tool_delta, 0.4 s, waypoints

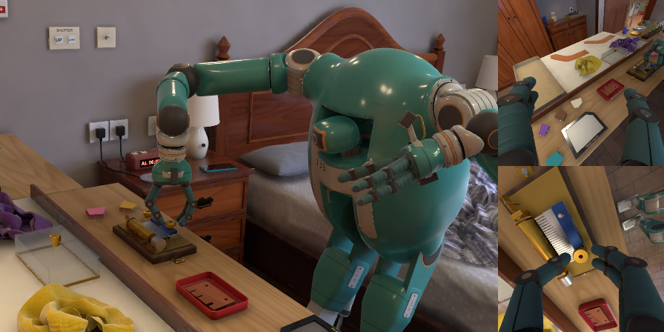R -146 560 1292, 1 100 -1, 96 0 26, 30, tips 0 -24 146, 12 23 147, -12 24 147. L 195 323 932, -91 41 -8, -1 17 99, 126, tips 0 75 145, 12 -74 147, -12 -74 147. Base. Camera 630, 2 31 95, 100 -7 0

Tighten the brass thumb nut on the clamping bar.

R499500500501501390501t500500500i500500500m500500500 L500500500
